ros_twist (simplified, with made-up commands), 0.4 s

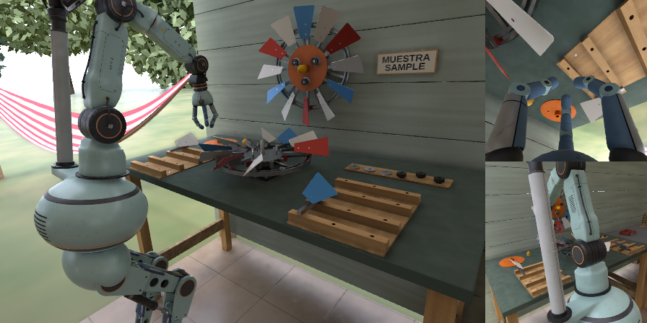R 397 -12 158, 10 2 -100, -30 95 -1, 29, tips 0 -23 146, 19 11 147, -19 11 146. Base. Camera -437 -1000 390, 69 65 -31, 67 -74 -6

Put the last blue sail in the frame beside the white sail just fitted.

twist: {linear: {x: -0.019, y: -0.050, z: 0.000}, angular: {x: 0.02, y: 0.02, z: -0.27}}
gripper: {position: 0.029}
thumb: {thumb_x: 0.000, thumb_y: 0.000, thumb_z: 0.000}
index: {index_x: 0.000, index_y: 0.000, index_z: 0.000}
middle: {middle_x: 0.000, middle_y: 0.000, middle_z: 0.000}
cmd_vel: {linear: {x: 0.000, y: -0.001}, angular: {z: 0.001}}
